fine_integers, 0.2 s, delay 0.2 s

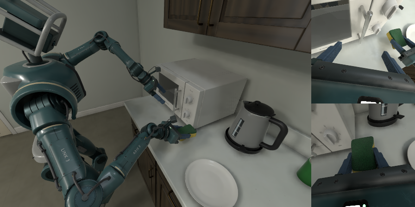R 560 -348 988, 91 0 -42, 0 -100 1, 52. L 555 -136 1088, 58 -37 -73, -54 -84 0, 110. Camera 205 -732 1494, 38 74 -55, 89 -45 0
56022,-34786,98759,26454,73,16833,5182,55469,-13619,108812,26297,-7673,10481,11000

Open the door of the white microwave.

56018,-34793,98763,26452,72,16834,5000,57627,-14654,107670,26300,-7615,10552,6763
